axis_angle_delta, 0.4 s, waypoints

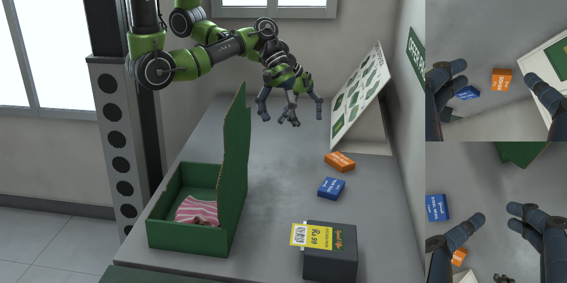R 363 -80 191, -9 -30 -95, -96 29 0, 26, tips 0 -22 145, 12 21 147, -12 22 147. L 450 105 107, 26 -31 -91, 77 63 1, 71, tips 0 45 146, 12 -44 146, -12 -43 147. Base. Camera 498 -1215 724, -24 85 -47, 97 25 -5

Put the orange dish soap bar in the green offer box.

right position: -0.2 0.0 0.1; gripper: 2.7; thumb: 0.0 0.0 0.0; index: 0.0 0.0 0.0; middle: 0.0 0.0 0.0
left position: 4.4 -8.7 -1.5; rotation: -0.80 -0.12 -0.58 10.0; gripper: 7.2; thumb: 0.0 0.0 0.0; index: 0.0 0.0 0.0; middle: 0.0 0.0 0.0
base: 0.0 0.0 0.0
